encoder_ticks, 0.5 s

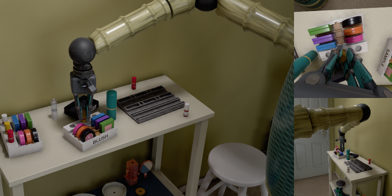R joints 103 10 67 80 107 73 -71, 811 114 86, 0 0 -100, 70 71 -1, 14. Torso joints 607. Base. Camera -4 1143 953, 41 -75 -52, -85 -52 6
3215,2167,2807,2954,3263,2874,1237,14,607,0,0,2048

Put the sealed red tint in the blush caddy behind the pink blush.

3218,2168,2809,2954,3264,2876,1236,29,607,0,0,2048
